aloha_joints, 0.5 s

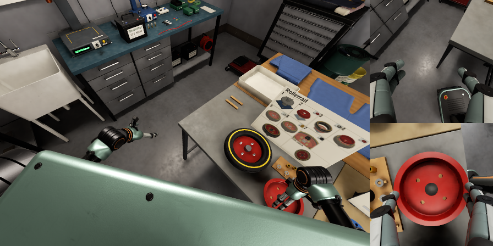R joints -25 42 110 30 -94 -122, 255 -445 69, -20 -19 -96, -71 71 1, 126, tips 0 -75 145, 12 73 146, -12 74 147. L joints -31 35 127 22 -53 103, 402 300 151, 60 -11 -79, -18 -98 0, 107, tips 0 63 145, 12 -61 147, -12 -62 147. Torso joints 931. Base. Camera 117 15 797, 50 12 -86, 23 -97 0
[-0.548, 0.606, 2.218, 0.376, -0.927, 1.789, 0.85, 0.000, 0.063, 0.145, 0.012, -0.061, 0.147, -0.012, -0.062, 0.147, -0.431, 0.728, 1.913, 0.516, -1.644, -2.123, 1.00, 0.000, -0.075, 0.145, 0.012, 0.073, 0.146, -0.012, 0.074, 0.147, 0.931, 0.000, 0.000, 0.000]

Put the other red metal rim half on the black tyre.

[-0.548, 0.606, 2.218, 0.376, -0.927, 1.789, 0.85, 0.000, 0.063, 0.145, 0.012, -0.061, 0.147, -0.012, -0.062, 0.146, -0.427, 0.714, 1.896, 0.503, -1.636, -2.136, 0.83, 0.000, -0.062, 0.148, 0.012, 0.062, 0.148, -0.012, 0.063, 0.149, 0.931, 0.000, 0.000, 0.000]
